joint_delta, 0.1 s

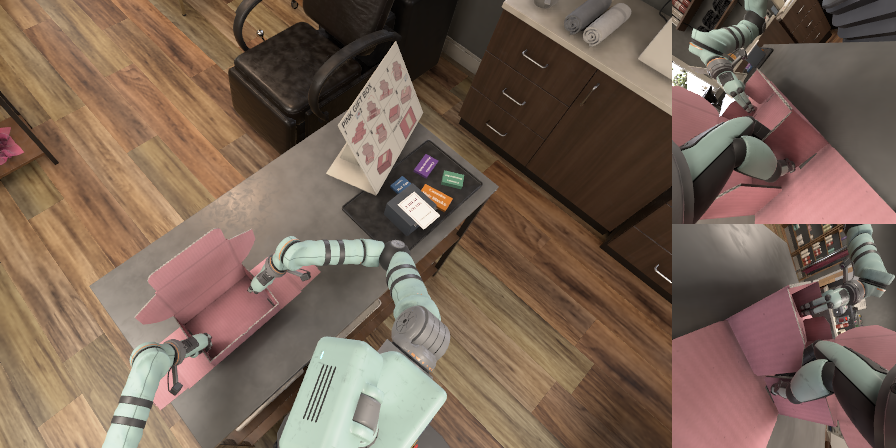R joints 44 46 -36 107 87 -73 -24, 503 -113 29, 39 -1 -92, 3 100 0, 0, tips 12 35 104, 18 45 105, 7 45 105. L joints 63 56 -60 100 117 -67 -27, 469 114 29, 3 0 -100, 3 100 0, 0, tips 9 -35 103, 17 -43 104, 3 -46 106. Torso joints 237. Base. Camera 78 81 1252, 29 -36 -89, -73 -68 4

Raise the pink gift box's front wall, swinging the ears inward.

R483499503513464518489500t505533480i498479488m497489494 L496499498501494502497500t509468481i499520489m501513492 B500500500
